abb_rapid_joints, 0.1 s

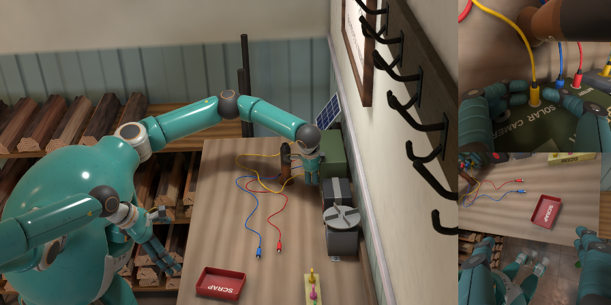R joints 10 126 45 138 121 -47 136, 361 -121 173, 36 46 -81, 47 -84 -26, 126, tips 0 -75 146, 12 74 147, -12 74 147. L joints 107 72 -83 74 78 -101 -53, 579 456 33, -7 46 -88, -20 86 46, 20, tips 0 20 129, 12 -17 130, -12 -18 130. Torso joints 410. Base. Camera 975 -1132 1141, -33 78 -52, 93 35 -8
T_ROB_R: MoveAbsJ [9.8,126.1,45.0,137.9,121.2,-47.1,136.4], vmax, fine, tool0;
T_ROB_R: g_MoveTo 126.1;
T_ROB_R: Set_thumb [0.0,-74.9,145.6];
T_ROB_R: Set_index [11.5,73.6,146.7];
T_ROB_R: Set_middle [-11.5,73.6,146.7];
T_ROB_L: MoveAbsJ [107.4,71.9,-83.0,74.3,77.7,-100.8,-53.0], vmax, fine, tool0;
T_ROB_L: g_MoveTo 20.4;
T_ROB_L: Set_thumb [0.0,19.8,129.4];
T_ROB_L: Set_index [11.5,-17.3,130.1];
T_ROB_L: Set_middle [-11.5,-18.2,130.3];
Set_torso [409.9];
Set_base [0.0,0.0,0.0];

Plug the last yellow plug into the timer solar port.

T_ROB_L: MoveAbsJ [108.6,72.5,-82.3,76.6,78.2,-102.2,-52.9], vmax, fine, tool0;
T_ROB_L: g_MoveTo 29.8;
T_ROB_L: Set_thumb [0.0,24.1,129.9];
T_ROB_L: Set_index [11.5,-23.5,130.3];
T_ROB_L: Set_middle [-11.5,-22.7,130.8];
Set_base [-0.2,-0.1,0.0];
